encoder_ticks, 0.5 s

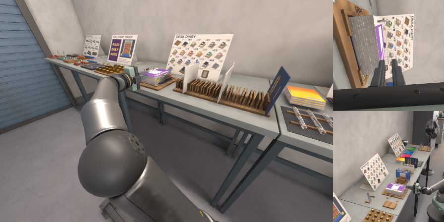R joints -72 34 -60 77 116 -57 6, 650 155 82, 72 -69 0, 0 0 100, 12. Torso joints 76. Base. Head -9 34. Camera 20 137 256, 82 -12 -56, -15 -99 0
1229,2434,1360,2927,3369,1394,2113,12,76,0,0,2048,1950,2435

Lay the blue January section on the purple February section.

1256,2352,1466,2986,3252,1339,2036,16,76,0,0,2048,1950,2436
